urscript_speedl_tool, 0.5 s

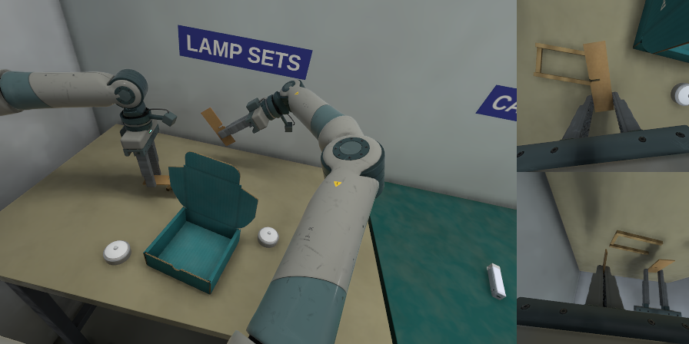R -56 440 719, -76 64 13, -17 0 -98, 2. L -237 513 555, 9 100 -1, 2 -1 -100, 39. Camera 585, 8 63 77, 99 -13 0

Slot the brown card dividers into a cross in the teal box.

speedl(in_tool([0.000, 0.000, 0.000, 0.00, 0.00, 0.00]), a=5) # right
rq_move(255) # right
speedl(in_tool([0.186, -0.012, -0.160, -0.26, 0.41, -1.05]), a=5) # left
rq_move(185) # left
